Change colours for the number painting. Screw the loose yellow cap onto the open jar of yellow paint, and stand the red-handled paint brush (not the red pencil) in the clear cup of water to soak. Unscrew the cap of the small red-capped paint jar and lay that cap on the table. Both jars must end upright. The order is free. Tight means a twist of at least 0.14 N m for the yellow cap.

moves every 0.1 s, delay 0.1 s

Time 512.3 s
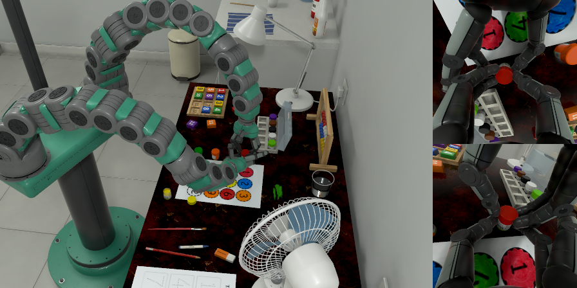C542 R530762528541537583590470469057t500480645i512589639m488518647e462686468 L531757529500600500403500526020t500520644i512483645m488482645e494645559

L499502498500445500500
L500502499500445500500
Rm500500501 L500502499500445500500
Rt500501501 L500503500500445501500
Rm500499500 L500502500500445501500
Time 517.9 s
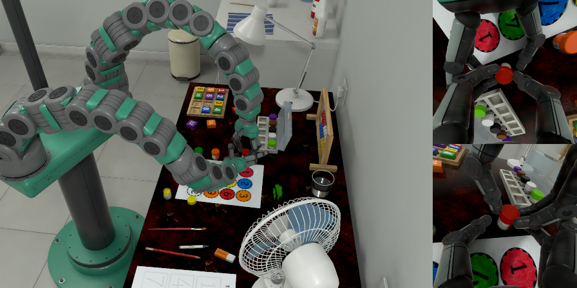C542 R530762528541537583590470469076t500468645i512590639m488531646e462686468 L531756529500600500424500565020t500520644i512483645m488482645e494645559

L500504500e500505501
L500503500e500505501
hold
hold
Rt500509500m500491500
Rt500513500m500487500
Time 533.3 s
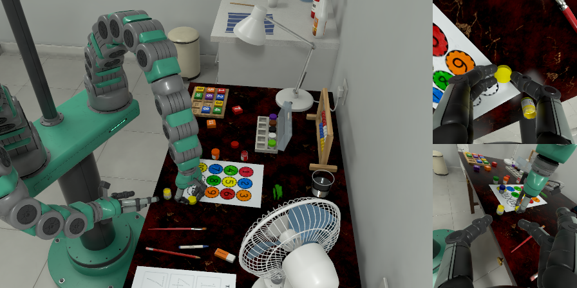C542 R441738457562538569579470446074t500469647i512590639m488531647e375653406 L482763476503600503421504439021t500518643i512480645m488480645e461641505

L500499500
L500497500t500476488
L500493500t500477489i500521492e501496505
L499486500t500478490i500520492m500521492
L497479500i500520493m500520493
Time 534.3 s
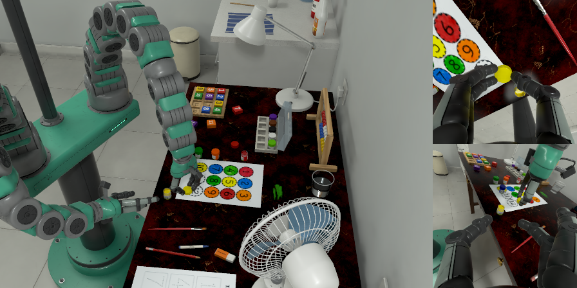C542 R441739458562537569579470446074t500469647i512590639m488531647e376653406 L477749476504600503429505430021t500518643i512480645m488480645e455631510

R514518520 L470498504500457501500i500516494
R517521523 L469500504500456501500
R517523522 L470502504501460501500e476497495
R515522519 L473505504501469501500e481500495
R512519516 L478507503500480500500t500482492m500516494e485502495
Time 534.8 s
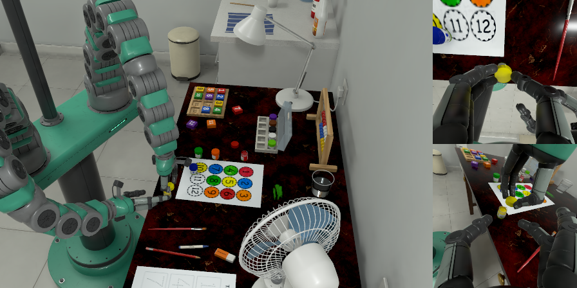C542 R449749468562537569579470446074t500469647i512590639m488531647e384667406 L461749479500600504497504400021t500518644i512480645m488480646e440627507

R509514512499500500500 L485507502500490500500i500515495
R506509507 L491506501m500515495
R503504503 L496504501
hold
hold
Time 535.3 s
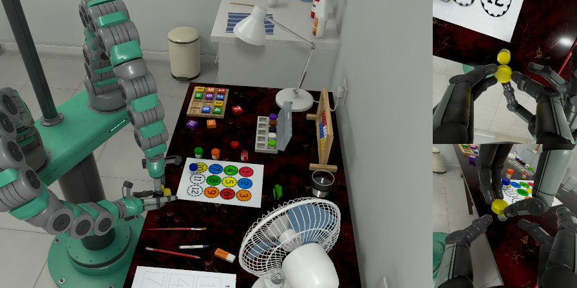C542 R453755473562538569579470446074t500469647i512590639m488531647e386672407 L455751480500600504510504401021t500518643i512480646m488480646e437628506

R500500500
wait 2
R502502503 L507501501
R506505506 L513502502
R510508512e513510505 L515503502
R513511515 L512504501
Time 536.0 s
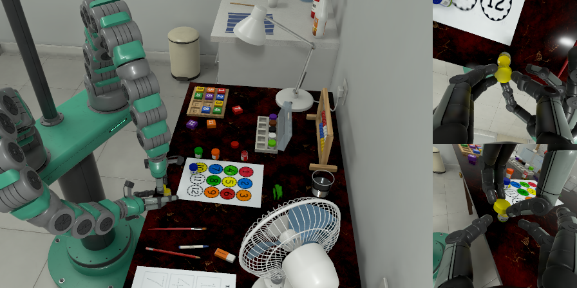C542 R454756474562538569579470446074t500469647i512590639m488531647e389674407 L458752480500600505510505401021t500518643i512480646m488480646e440629506

R513513515 L507504501
R511512512 L503504500
R507509508 L500503499
R504505504 L500503499
L500503500
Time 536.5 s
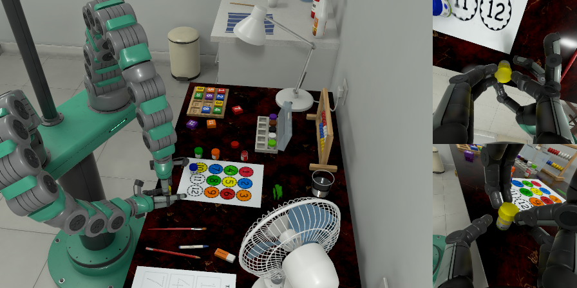C542 R459761481562537569579470446074t500469647i512590639m488531647e394681410 L461754480500600505510505401021t500518643i512480646m488480646e442631505

L500503500
R500500500 L500504500
L500505500
hold
hold
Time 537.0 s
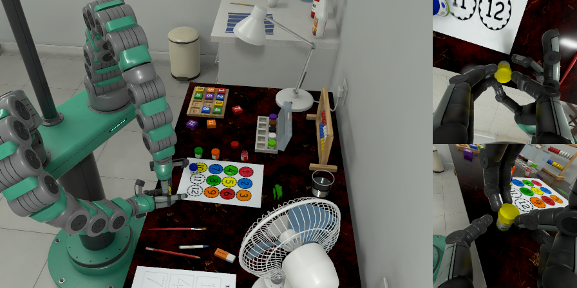C542 R460762481562538569579470446074t500469647i512590639m488531647e394681410 L461755480500600505510505401021t500518644i512480645m488480646e442631505

hold
L500500500
L500497500
L500498501
hold
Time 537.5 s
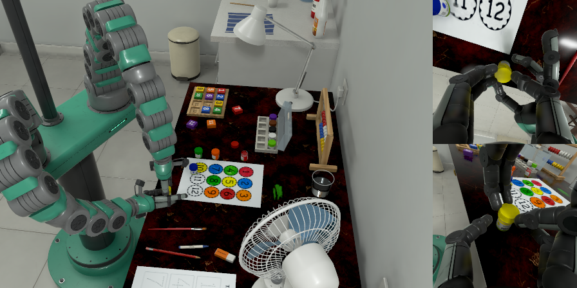C542 R460762481562538569579470446074t500469647i512590639m488531647e394681410 L461754480500600505510505401021t500518644i512480645m488480646e442631505

L500501501
L500502500
L500503500
L500503500
L500503500
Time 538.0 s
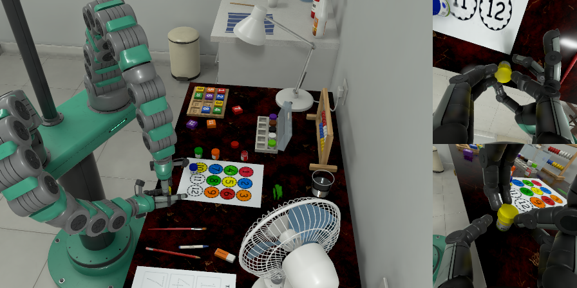C542 R460762481562538569579470446074t500469647i512590639m488531647e394681410 L461755481500600504510504401021t500518644i512480646m488480646e442632505

hold
L500502501
hold
hold
hold
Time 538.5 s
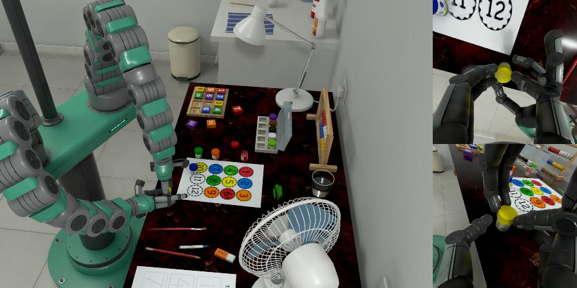C542 R460762481562537569579470446074t500469647i512590639m488531647e394681410 L461756481500600504510504401021t500518644i512480646m488480646e442632505

Rt500511499m500486500
hold
Rm500488500
Rt500504499
Rt500505498
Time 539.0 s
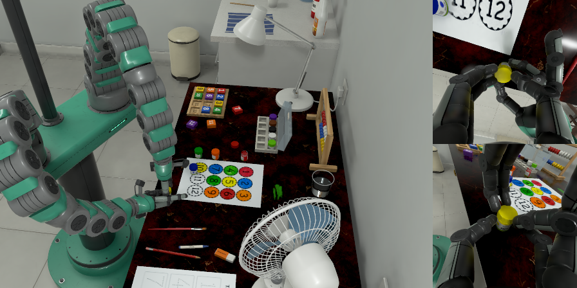C542 R460762481562538569579470446058t500479646i512590639m488518647e394681410 L461756481500600504510504401021t500518644i512480646m488480646e442632505

Rt500508497m500498499
Rt500510496m500497499
Rt500510496m500496498
Rt500510497m500494498
Rm500493497
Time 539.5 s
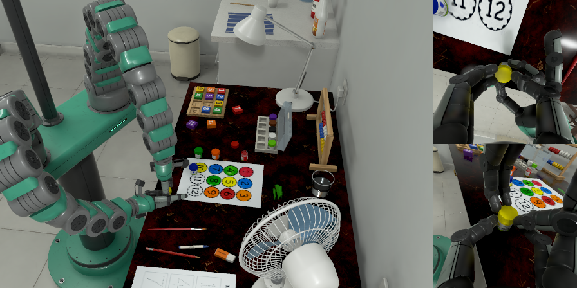C542 R460762481562538569579470446055t500482645i512590639m488518647e394681410 L461756481500600504510504401021t500518644i512480646m488480646e442632505

Rt500509498m500491497
Rt500508498m500490497
Lt500483493m500516494
L500502500
L500504500500503500500
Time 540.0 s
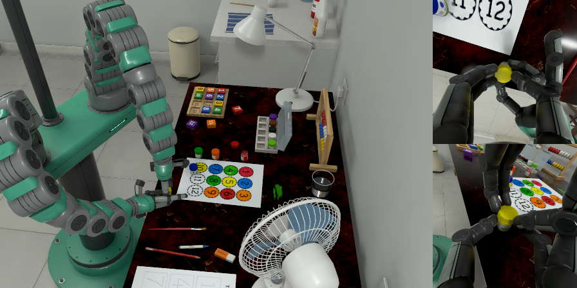C542 R460762481562538569579470446055t500481646i512590639m488517647e394681410 L461756481500600504510504401021t500519644i512480645m488480646e442632505

L499504500501521500500
L498504501501541500500
L498504501501552500500
L498504501500554501500e510502508
L499503501500554501500e513502510
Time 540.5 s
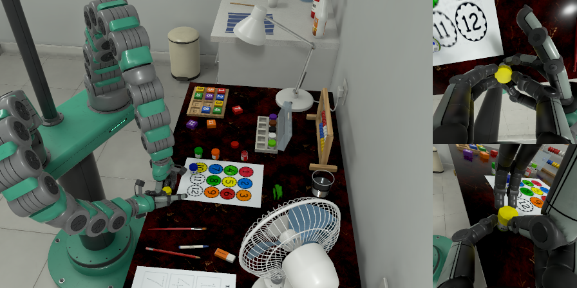C542 R460762481562537569579470446055t500481646i512590639m488517647e394681410 L460756481503600504448504415021t500519644i512481645m488480645e444632507

L499503502500555500500e512503511
L499503502500554500500e511503511
L499503502500554500500e512504512
L500503501500554500500e514505514
L500503501500555500500e516507515
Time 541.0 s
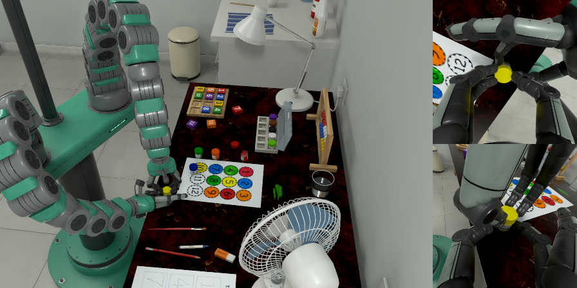C542 R460762481562538569579470446055t500481646i512590639m488517647e394681410 L460756481505600500400505493021t500519644i512481645m488480645e450632513

L501503501500555500500
L501503501500554500500
L501503501501554500500
L501503501501555500500
L502503501500555500500
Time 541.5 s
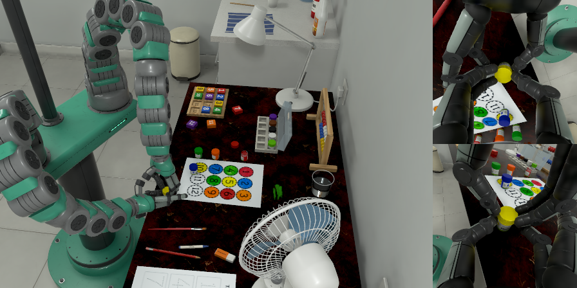C542 R460762481562538569579470446055t500481646i512590639m488517647e394681410 L460756482503600497437505577021t500519644i512481645m488480645e457636522

L502503500500554501500e518516519
L502503500500554500500e517517518
Rt500500499m500499500 L502503500500554500500
L502503499500555500500
Rm500498500 L502503499500554500500
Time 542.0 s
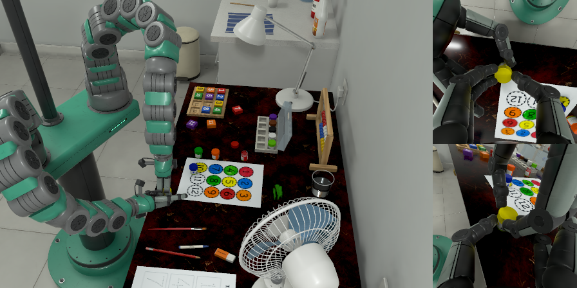C542 R460762481562538569579470446057t500480646i512590639m488518647e394681410 L461757482499600496526505596021t500519644i512481645m488480645e465642530

Rt500502498m500496499 L501503499500553500500e503507500
Rt500503498m500495498 L501503499500552500500e501505497
Rt500504499m500494498 L501503499500553500500e499501493
L501503498500554499500e499502493
L500503498500554499500e498500490
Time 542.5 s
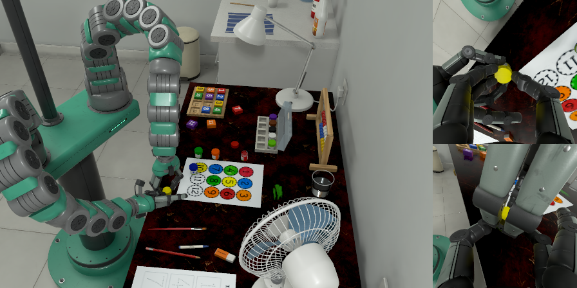C542 R460762481562538569579470446056t500480645i512590639m488517647e394681410 L461757482496600498589505545021t500519644i512481645m488480645e466644530

L500503498500554500500e498501491
L500503498500554500500e498500491
L499503498500552500500e497500491
L499503499500536500500e498500493
Rt500501500m500499500 L500503499500516500500
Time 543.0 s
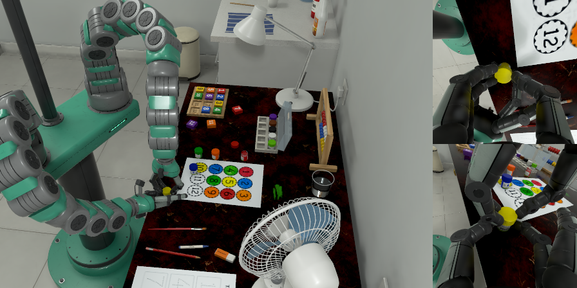C542 R460762481562538569579470446056t500480645i512590639m488517647e394681410 L461757481496600502590504457021t500519644i512481645m488480645e464644526

Rt500502500
Rt500503501m500498500
Rt500505500m500497499 Lt500485495i500512496m500512496
Rt500506499m500496499 L499501500t500494498i500505499m500505499
Rt500506498m500494498 L499500500t500501500i500499500m500499500
L500501499498500498500
L500501500497498496500t500501500i500498500m500498500
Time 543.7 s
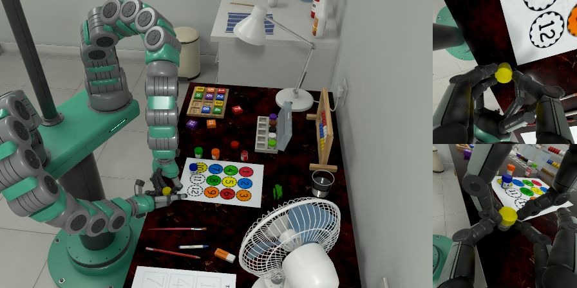C542 R460762481562538569579470446056t500481646i512590639m488517647e394681410 L461757481497600502587504451024t500521644i512480646m488479646e463643525

L500501501498480497500t500501500i500498500m500498500
Rt500500499m500498499 L501501501500460499500
Rt500500498m500497499 L501501500500447500500
Rt500500497m500495498 L500500501500445500500
Rm500493498 L499500502500445500500
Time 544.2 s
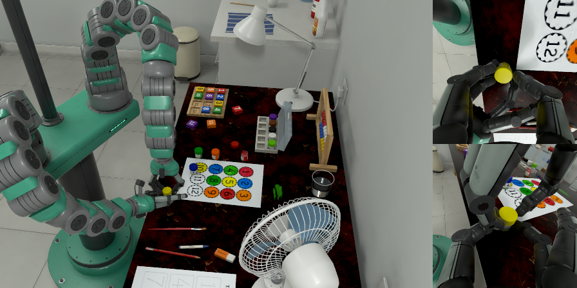C542 R460761481562538569579470446057t500480645i512590639m488518647e394681410 L461757481500600500600500505028t500522644i512477646m488477646e460639522

Rt500502499m500492498 L499500501500445500500
Rt500504501m500492498 L499500500500444500500
L499500501500447500500
L499500501499464500500
L500499500499485500500
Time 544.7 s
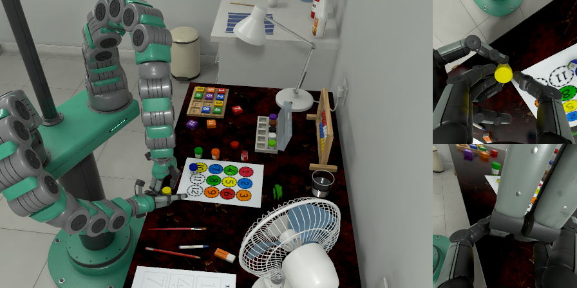C542 R460761481562538569579470446057t500479646i512590639m488516647e394681410 L461757482500600501554499584028t500522644i512477646m488477646e456635517

hold
Rt500503499m500501500
Rt500505499 L500500500500500500500t500501501i500500501m500500501
Rt500506498 L501500499t500498501i500503501m500503501
Rt500506498m500498499
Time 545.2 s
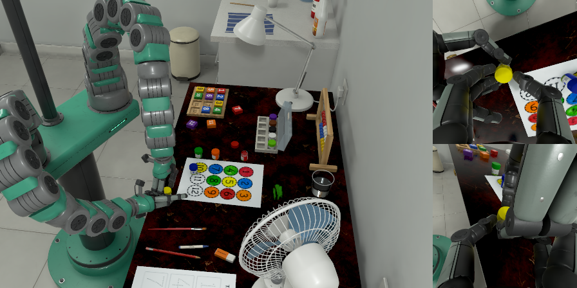C542 R460762481562538569579470446056t500481646i512590639m488519647e394681410 L461757482500600500549500587029t500523645i512477646m488477646e456635517

Rt500505498m500495498 Lt500496500i500504500m500505500
Rt500503498m500492497 Lt500501500i500505500m500501500
Lt500490496i500508497m500508497
Lt500478490i500516493m500517493
Lt500468483i500523489m500525489
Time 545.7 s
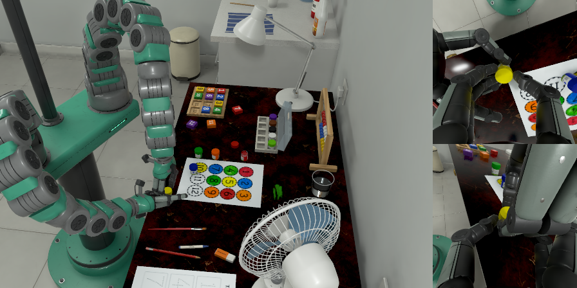C542 R460762481562538569579470446055t500482645i512590639m488519647e394681410 L461757482500600500549500587024t500521645i512481647m488479647e456635517

Lt500470484i500523490m500524490
L500500500t500471485
L500502500
L500503500500502500500
L500504500500515500500e506506504
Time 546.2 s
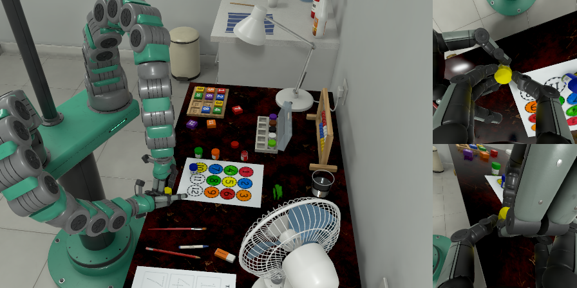C542 R460762481562538569579470446055t500482644i512590639m488518647e394681410 L461757482500600500549500587021t500519644i512481646m488480646e456635517

L501504500500530500500
L501504500500540500500
Rt500499502m500496500 L501504500500542500500
Rt500498503m500494500 L501504500501543500500
Rm500492500 L501504500501543500500
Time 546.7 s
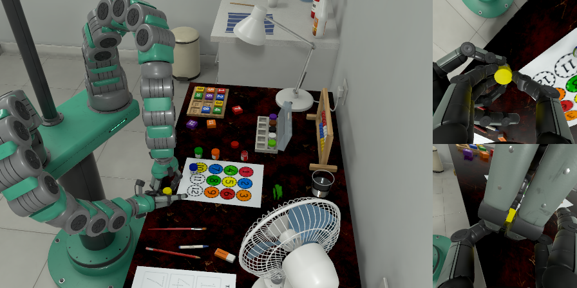C542 R460762481562538569579470446057t500480646i512590639m488519647e394681410 L461758481500600499588500547021t500519644i512481646m488480646e460638521

Rt500501500m500490499 L500504500500543500500
Rt500502499m500488497 L500504500500543500500
Rt500502498m500488495 L500504500500542499500
Rt500503498 L500504499500541499500
Rt500504497m500491495 L500504499500528500500
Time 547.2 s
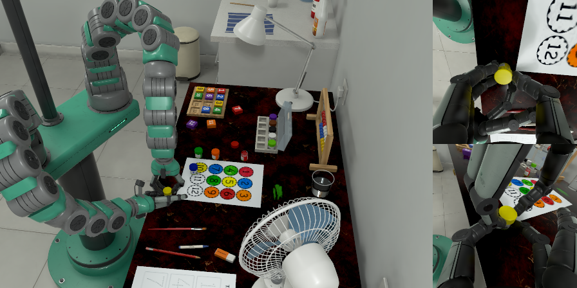C542 R460761480562538569578470446057t500479646i512590639m488516647e393681410 L462758481500600499597500476021t500519644i512481646m488480646e463641525

Rt500506496m500492495
Rt500508495m500493496
Rt500508496m500494498 L500503499500501499500
Rt500497499m500504499
Rt500485500m500511499
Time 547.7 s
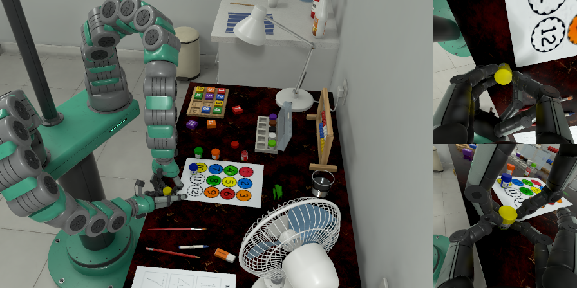C542 R460762480562538569579470446055t500481644i512590639m488516645e393681410 L462758481500600500591500459021t500519644i512481646m488480646e463642525

Rt500480500m500510498
Rt500486501m500512498
Rt500497501m500512502
Rt500504502m500508504
Rt500509502m500503503
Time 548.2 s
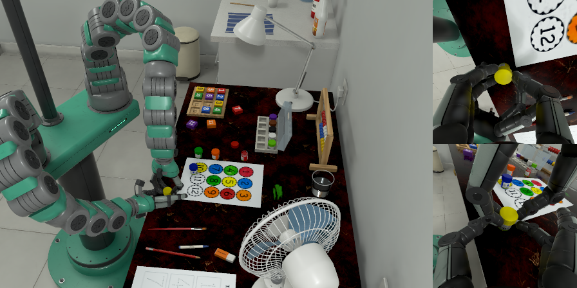C542 R460761481562538569579470446079t500465644i512590639m488531644e394681410 L462758481500600500591500459021t500519644i512481646m488480646e463642525

Rt500505501m500499501
Rt500501500m500498501
Rt500497500m500499501
hold
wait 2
R498499497 L500500500
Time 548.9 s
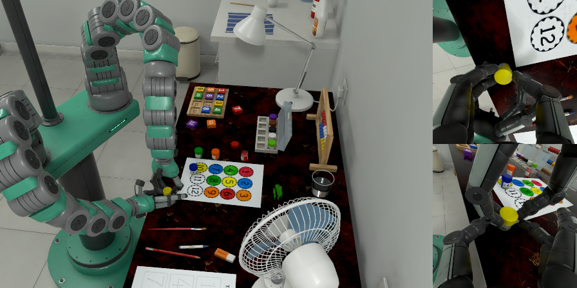C542 R460762481562538569579470446075t500468646i512590639m488531647e394681410 L462758481500600500591500458021t500519644i512481646m488480646e463642525

R495497494 L499495501
R489491487 L498484504
R483485482 L496471507
R479477478503500501500 L496458507500498502500e499479528
R480472481507501502500 L498450507500497505500
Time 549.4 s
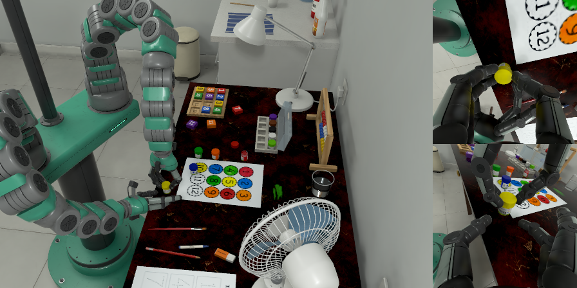C542 R454757475562538569578470446075t500468646i512590639m488531647e389676408 L461749483500600499591499459021t500519644i512481646m488480646e462637528

R487468494515502504500 L502445502499495508500e504478530
R495465509524503506500 L507443498498493510500e504476523
R502462520532504508500 L508443495497492512500e504476517
R506461525537504510500 L510441493496491513500e505477514
R507460524539502511500 L509441492497492513500
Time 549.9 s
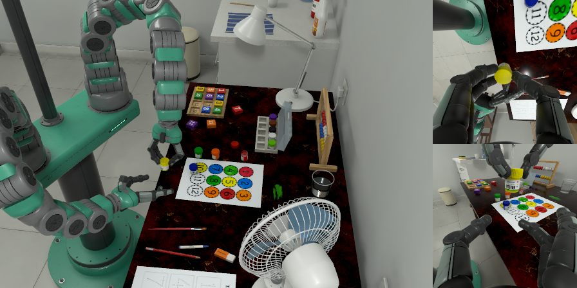C542 R451737478564514576576505435075t500468646i512590639m488531647e386670406 L463718482483598493594514470021t500519644i512481646m488480646e464623544

R507459521540501511500e518517504 L509442493497492513500
R506457515540500511500 L509443493497492513500
R505457511541498510500 L510443493497491513500e502482499
R504457506541496510500 L510442492497491513500
R502457502541494510500 L511442492496491513500
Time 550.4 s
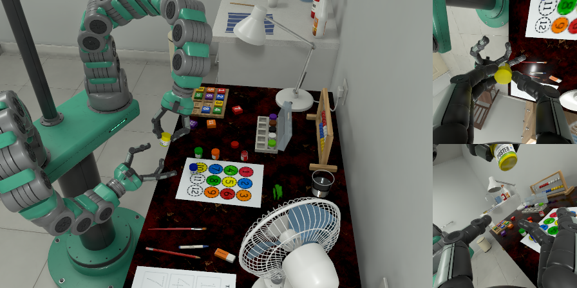C542 R453714485564475573570559459075t500468646i512590639m488531647e393676409 L468688479463591483592534483021t500519644i512481646m488480646e465615546

R501457496541492509500e498527497 L509443493496492513500e500485490
R500459492540491507500e487534493 L508445493497492512500e501484488
R498461488540490506500e480539494 L502453495497493510500e502486493
R497464485539488506500e476540498 L495466497498495509500e503488502
R496467481538487505500e476539502 L486483502498497506500
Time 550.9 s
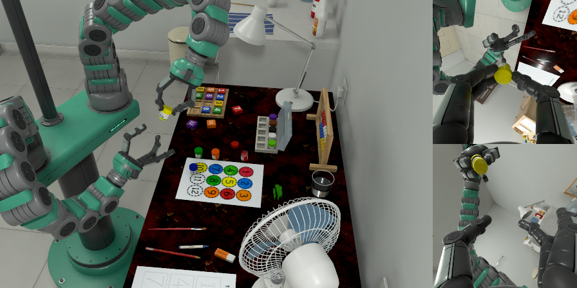C542 R453692481559439553562576519075t500468646i512590639m488531647e386690407 L470662476450582472586550492021t500519644i512481646m488480646e465607544

R495469479536486503500e478535506 L480499506
R496472481531488501500e486526508 L481504505
R498476485525490500500e497514508 L486505505500500501500
R501483491516494500500e503505506 L493503502
R503489497508497500500
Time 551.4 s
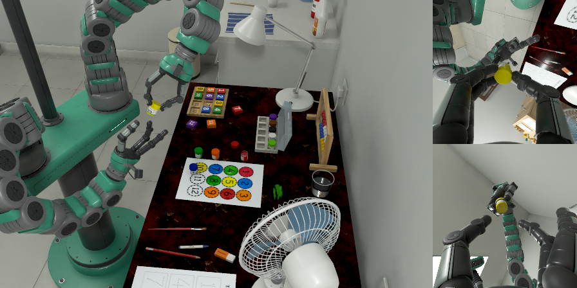C542 R451678472553421531552559562075t500468646i512590639m488531647e380700410 L462663478448580471585553493021t500519644i512481646m488480646e464605551

R503495501
hold
hold
hold
hold
R503497501510484506500t500503500i500479508m500497500e501497501
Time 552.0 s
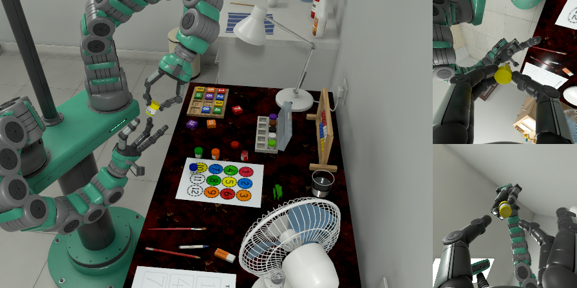C542 R452677472552420529551557564075t500468646i512590639m488531647e381700411 L462663478448580471585553493021t500519644i512481646m488480646e464605551

R505493502520468512500i500473508e507490502
R507490503527458516500i500477506m500497500
R507489503529456517500i500485501
R507489503530455517500i500488500e514485505
R506491503529456516500i500488500e501497505
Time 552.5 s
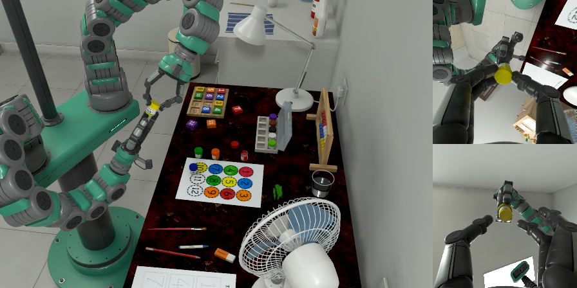C542 R455673473553421530490529595057t500471646i512560647m488528647e388691412 L462663478448580471585553493021t500519644i512481646m488480646e464605551

R506493503527460515500i500488500e492506504
R505494502525464514500i500488500e489508504
R503496502518473511500i500488500e491506503 Lt500472486i500524490
R502498502510483507500i500488500e497501501
R501499500504492503500i500488500
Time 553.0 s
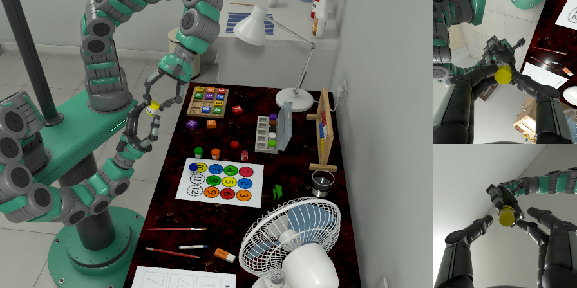C542 R457670474553420529435484574047t500471646i512542647m488528647e385693414 L462663478448580471585553493021t500519644i512481646m488480646e464605551

Ri500488500
Rt500504499i500499500m500497500
R500500500t500500499i500499500m500500501
Rt500501500i500495500m500499500
Rt500505500i500488500m500494500
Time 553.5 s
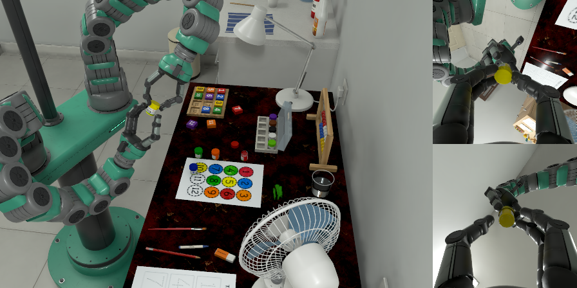C542 R457670474553420530432482571041t500472645i512532647m488527647e385693413 L462663478448580471585553493021t500519644i512481646m488480646e464605551

Rt500511501i500488500m500488500
Rt500511500i500488500m500489500
Rt500505500i500495500m500494500
Rt500503500i500495500m500499500
R500500500t500509497i500494498m500492497
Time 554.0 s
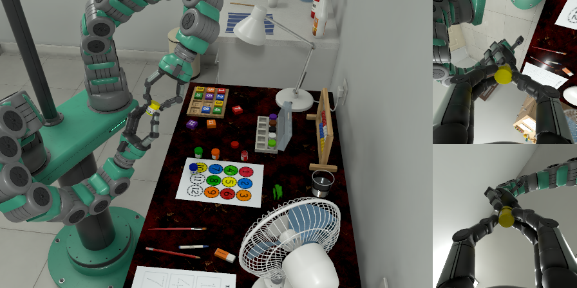C542 R457670474552420530432482571020t500482646i512519647m488518647e385693413 L462663478448580471585553493021t500519644i512481646m488480646e464605551

Rt500520492i500486495m500484494
Rt500520490i500485494m500482493
Rt500514494i500489496m500487496
Rt500512495i500490496m500489496
Rt500511496i500491497
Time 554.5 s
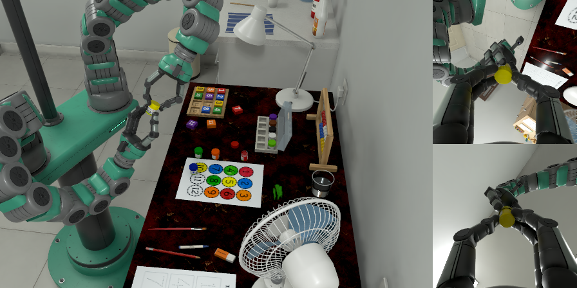C542 R457670474552420530432482571016t500484645i512518647m488517647e385693413 L462663478448580471585553493021t500519644i512481646m488480646e464605551

hold
R500500500501500500500t500511496m500490497
R500500500504496502500i500492497
R500500500507490504500t500511496
R500501500508487505500t500510496m500491497e502498500
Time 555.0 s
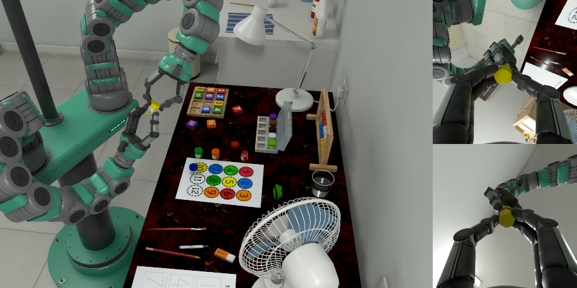C542 R457670474553420529428476565017t500484646i512518646m488517647e385692414 L462663478448580471585553493021t500519644i512481646m488480646e464605551

R500501500509486505500t500512495i500491497m500490496e497504501
R500501501509486505500t500513495m500489496e498504501
R500500500509486505500t500514494i500490497m500487496e503499500
R500500500509485505500t500515494e506495500
R501500500510485506500e502499500
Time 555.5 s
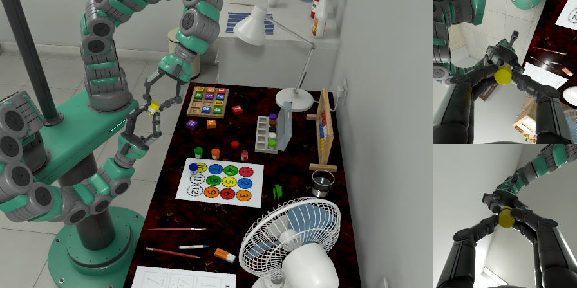C542 R458670475552420530417462541017t500484646i512517646m488517647e386692414 L462663478448580471585553493021t500519644i512481646m488480646e464605551

R501501500510486506500t500514494i500492497e496504501
R500501500509486506500t500513495m500488496e497504500
R500501500509486505500t500512495i500493498
R500500500509486505500t500511495i500494498 L500500501
R500500500510486506500m500488496e502499500
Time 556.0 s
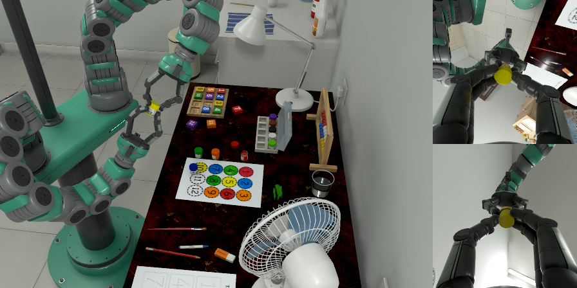C542 R458670475552420530415450516017t500484646i512517646m488518647e386693414 L462663478448580471585553494021t500519644i512482646m488480646e464605551

R500501500509486506500t500511496e495505500
R500501500507490504500t500512495i500493498e494506501
Rt500513495i500492498m500488496e497503500
R500500500
R500500500500499500500
